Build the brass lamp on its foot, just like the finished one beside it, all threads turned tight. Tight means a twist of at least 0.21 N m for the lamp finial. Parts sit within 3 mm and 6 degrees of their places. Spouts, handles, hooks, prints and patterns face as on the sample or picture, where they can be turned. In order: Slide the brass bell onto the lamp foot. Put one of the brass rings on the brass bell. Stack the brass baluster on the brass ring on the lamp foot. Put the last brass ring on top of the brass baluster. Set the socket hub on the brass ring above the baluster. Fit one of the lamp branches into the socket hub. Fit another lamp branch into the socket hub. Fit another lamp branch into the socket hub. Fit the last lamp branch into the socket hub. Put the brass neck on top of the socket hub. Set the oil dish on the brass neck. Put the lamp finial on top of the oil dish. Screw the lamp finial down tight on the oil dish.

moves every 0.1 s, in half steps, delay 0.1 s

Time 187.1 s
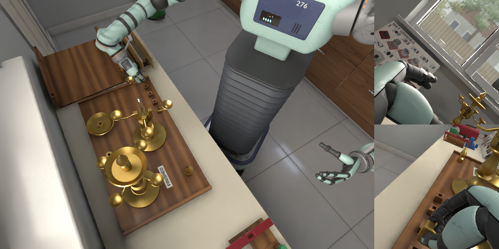C561 R457683408539591517538501408006t513528604i517549605m503545605e475635475 L599646301408491538537509592081t513510603i518411604m503411605e698623347

R507428465502538499500
R507438465502538499500
R507444465502538499500
R507450465501538497500
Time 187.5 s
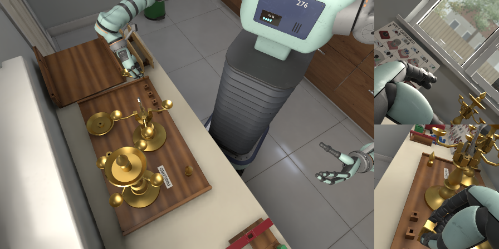C561 R459668400542590508511503401006t512528604i517549605m503545605e474629480 L599646301408491538537509592081t513510603i518411604m503411605e698623347

R505456466501538497500
R507458468502536499500
R507460468502536499500
R507464468501538497500e494484501
